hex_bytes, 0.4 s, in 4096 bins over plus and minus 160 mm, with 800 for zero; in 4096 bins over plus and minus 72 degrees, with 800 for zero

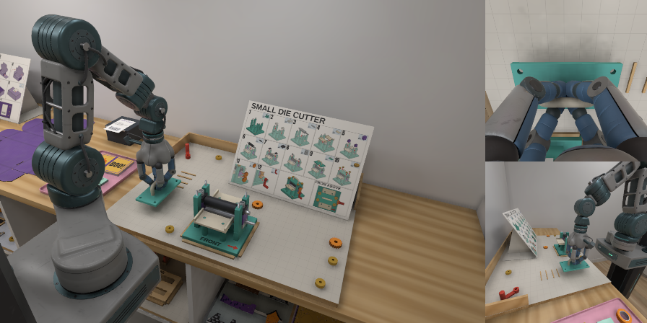R -238 629 870, 0 100 0, 92 0 39, 0, tips 0 -9 158, 9 0 158, 0 10 157, -9 0 158. Base. Camera 711, 2 52 85, 100 -5 0

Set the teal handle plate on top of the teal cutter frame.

8007FE7D4800800800FFF8008277E67C68007C78007D27C682E8007C6800800800
